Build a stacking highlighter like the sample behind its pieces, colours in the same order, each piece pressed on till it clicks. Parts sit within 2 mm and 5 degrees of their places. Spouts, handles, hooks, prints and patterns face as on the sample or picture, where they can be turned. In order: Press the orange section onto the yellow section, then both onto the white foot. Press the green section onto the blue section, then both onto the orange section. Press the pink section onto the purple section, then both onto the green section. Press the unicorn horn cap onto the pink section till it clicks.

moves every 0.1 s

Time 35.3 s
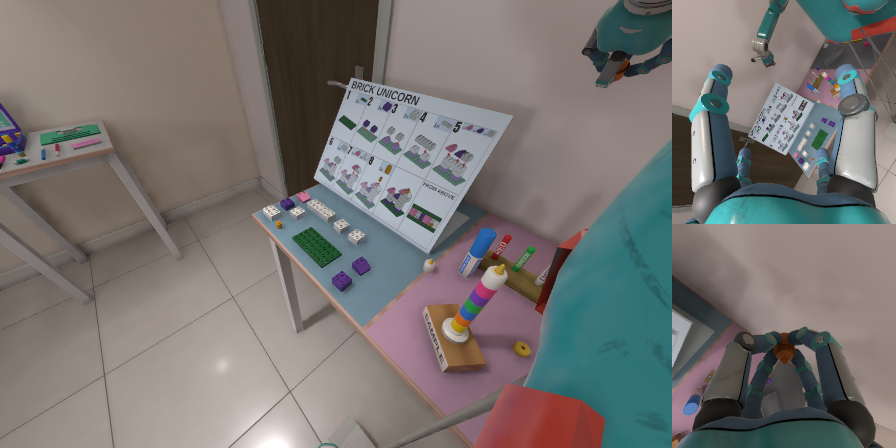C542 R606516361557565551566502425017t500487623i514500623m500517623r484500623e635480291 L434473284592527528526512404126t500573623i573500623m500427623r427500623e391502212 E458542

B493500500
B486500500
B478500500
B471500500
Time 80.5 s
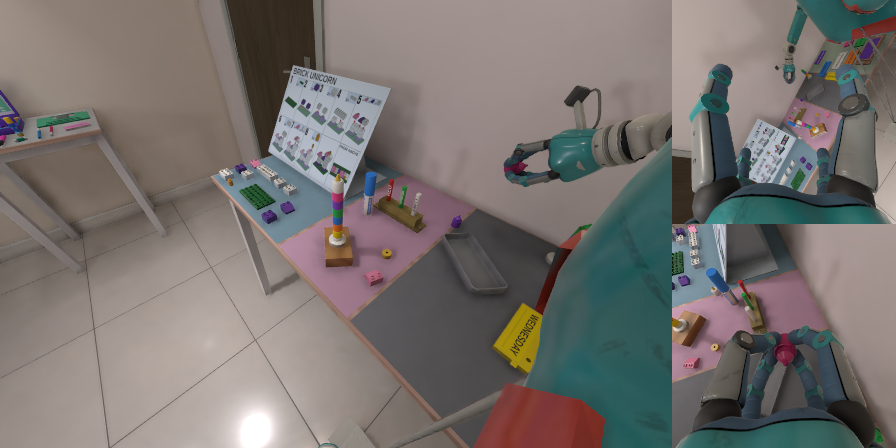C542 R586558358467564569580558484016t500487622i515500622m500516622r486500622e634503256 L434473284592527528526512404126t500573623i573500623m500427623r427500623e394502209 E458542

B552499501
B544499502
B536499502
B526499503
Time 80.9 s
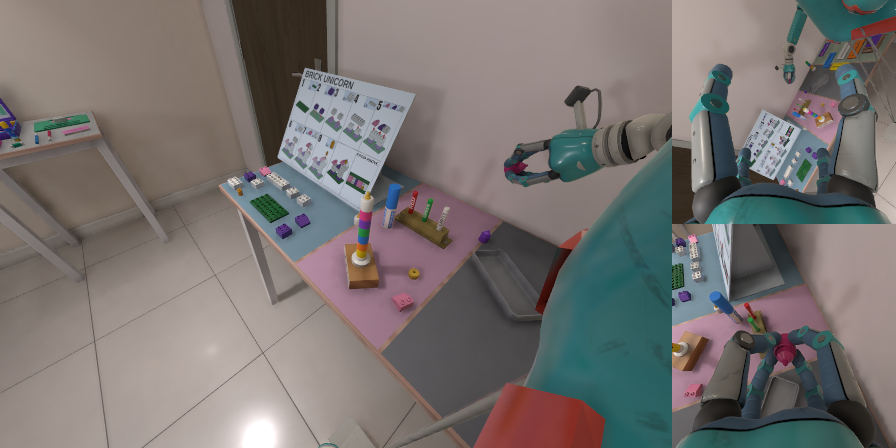C542 R586558358467564569580558484016t500487622i515500622m500516622r486500622e633503257 L434473284592527528526512404126t500573623i573500623m500427623r427500623e393502210 E458542

B515499503
hold
hold
hold
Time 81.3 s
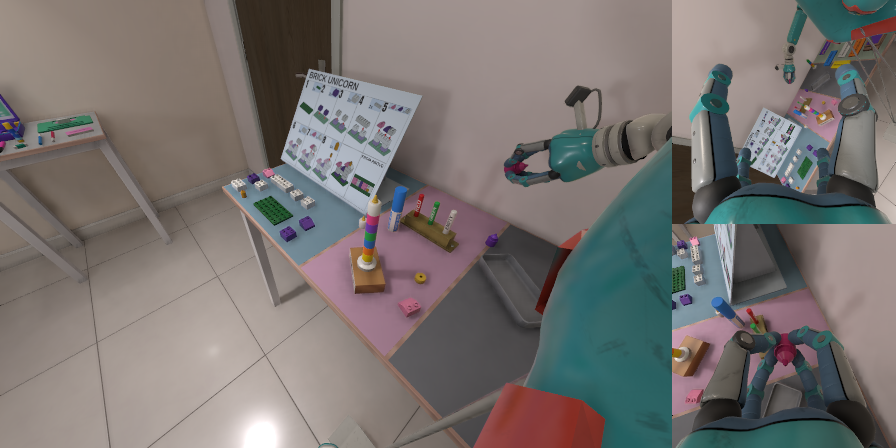C542 R586558358467564570580558484016t500487622i515500622m500516622r486500622e631503258 L434473284592527528526512404126t500573623i573500623m500427623r427500623e391502212 E458542

hold
hold
R497504494497500499500
R496510487493501498500
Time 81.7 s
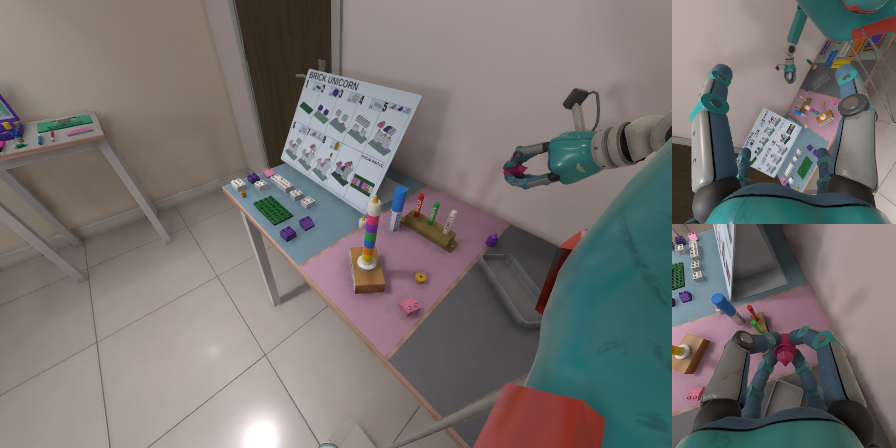C542 R586560356468567567580557482016t500487622i515500622m500516622r486500622e631503258 L434473284592527528526512404126t500573623i573500623m500427623r427500623e391502212 E458542

R495516484489502497500i469501477m500469477r530501477
R495519485486502496500
R499521488483502494500
R502522490482503494500
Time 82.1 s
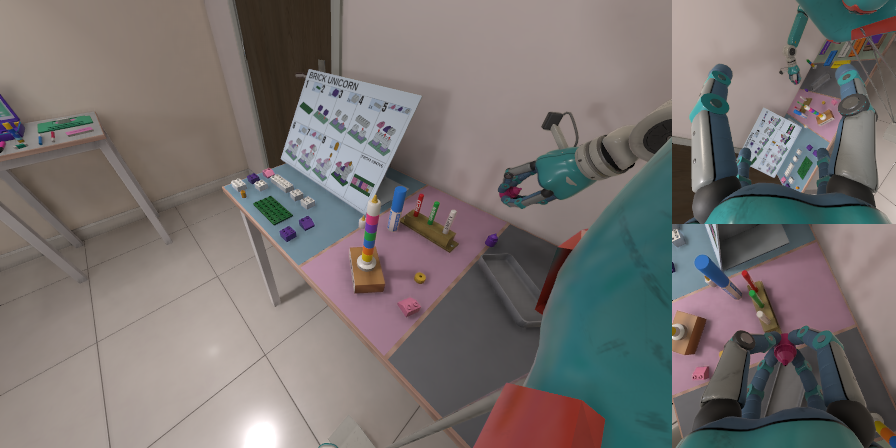C542 R585569350476582552583545468016t500487622i515500622m500516622r486500622e630506260 L434473284592527528526512404126t500573623i573500623m500427623r427500623e391502212 E458542

R504522492483503494500
R507521495483503494500
R509521497483503493500
R510521500483503493500
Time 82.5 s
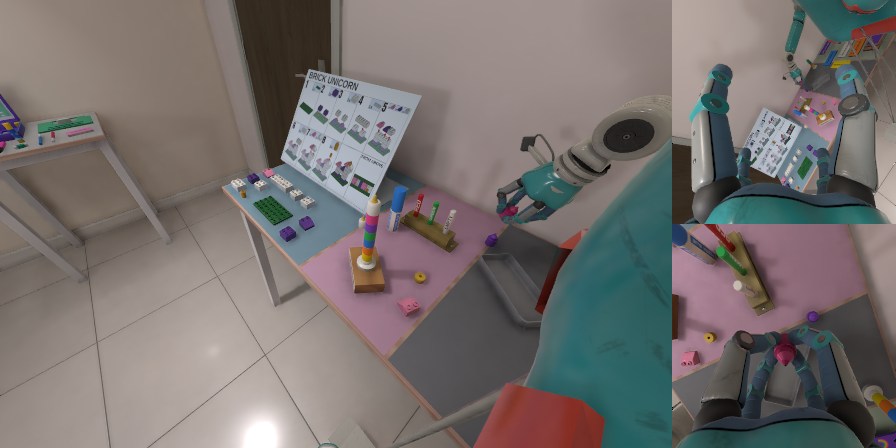C542 R588580348486595530585527454016t500487622i515500622m500516622r486500622e630506271 L434473284592527528526512404126t500573623i573500623m500427623r427500623e391502212 E458542

R510520502484504494500
R511519503485503494500
R513518503487503494500
R514518505489503495500
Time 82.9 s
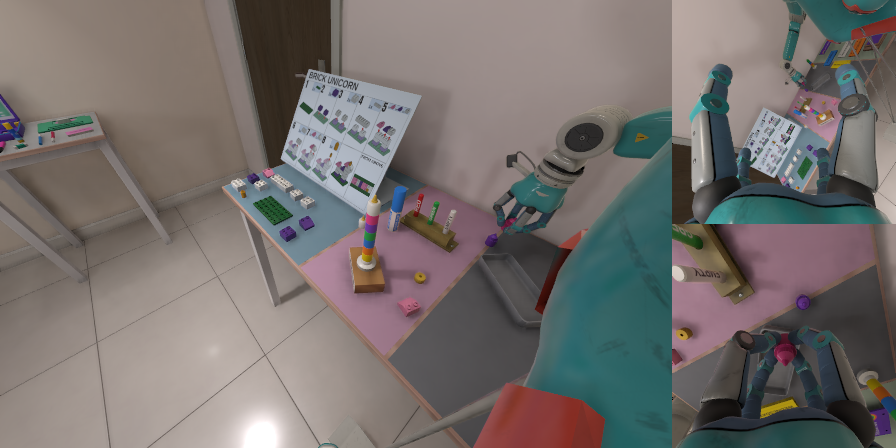C542 R593589349496600509584508446016t500487622i515500622m500516622r486500622e627508283 L434473284592527528526512404126t500573623i573500623m500427623r427500623e391502212 E458542

R513516505491502496500
R512514505492501497500
R510511505
R507509503499500499500
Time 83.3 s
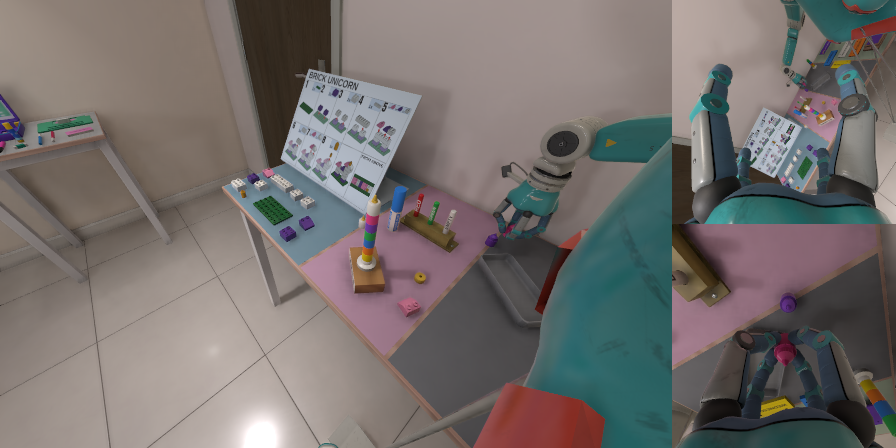C542 R598595351500600500583500445016t500487622i515500622m500516622r486500622e623510290 L434473284592527528526512404126t500573623i573500623m500427623r427500623e391502212 E458542

R504505501
R502502501i469501477r530501478
hold
hold
hold
